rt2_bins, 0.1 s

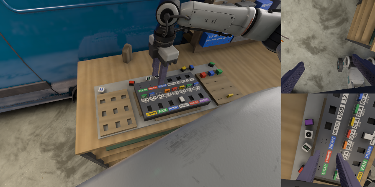R 438 -281 104, -1 0 -100, -100 10 1, 43. L 349 400 276, 0 0 -100, 20 -98 0, 128. Base. Head -28 53. Camera 135 -35 504, 53 -28 -80, -47 -88 0

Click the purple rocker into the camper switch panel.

0 139 114 128 128 128 136 169 128 128 128 128 128 128 0 128 128 128 128 128
